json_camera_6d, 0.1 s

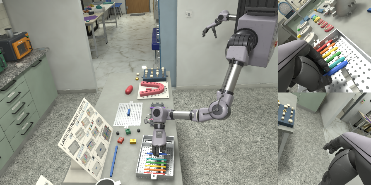R 656 -523 2032, 8 86 50, -81 -24 53, 96, tips 15 -12 123, 26 105 124, 5 106 125, -16 106 122, -40 102 103. L 97 338 1216, 7 90 44, 17 -44 88, 6, tips 15 -36 124, 21 -57 125, 5 -57 125, -12 -43 56, -28 -40 51. Base. Camera 946, -8 -86 -50
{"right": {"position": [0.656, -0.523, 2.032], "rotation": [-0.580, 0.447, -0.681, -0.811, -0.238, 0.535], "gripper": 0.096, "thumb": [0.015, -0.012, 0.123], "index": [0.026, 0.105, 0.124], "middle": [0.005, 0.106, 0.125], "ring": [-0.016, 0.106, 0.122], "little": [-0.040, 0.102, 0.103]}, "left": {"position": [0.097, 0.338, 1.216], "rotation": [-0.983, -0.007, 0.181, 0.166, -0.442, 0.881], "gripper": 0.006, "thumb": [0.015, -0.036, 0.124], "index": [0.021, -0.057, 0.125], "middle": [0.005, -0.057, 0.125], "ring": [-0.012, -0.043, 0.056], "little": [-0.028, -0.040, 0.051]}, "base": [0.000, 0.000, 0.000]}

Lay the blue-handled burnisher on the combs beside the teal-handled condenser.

{"right": {"position": [0.656, -0.523, 2.032], "rotation": [-0.580, 0.446, -0.682, -0.811, -0.238, 0.535], "gripper": 0.096, "thumb": [0.015, -0.012, 0.123], "index": [0.026, 0.105, 0.124], "middle": [0.005, 0.106, 0.125], "ring": [-0.016, 0.106, 0.122], "little": [-0.040, 0.102, 0.103]}, "left": {"position": [0.097, 0.347, 1.222], "rotation": [-0.983, -0.007, 0.185, 0.169, -0.443, 0.880], "gripper": 0.000, "thumb": [0.016, -0.046, 0.121], "index": [0.021, -0.051, 0.124], "middle": [0.005, -0.053, 0.123], "ring": [-0.012, -0.043, 0.056], "little": [-0.027, -0.040, 0.051]}, "base": [0.000, 0.000, 0.000]}
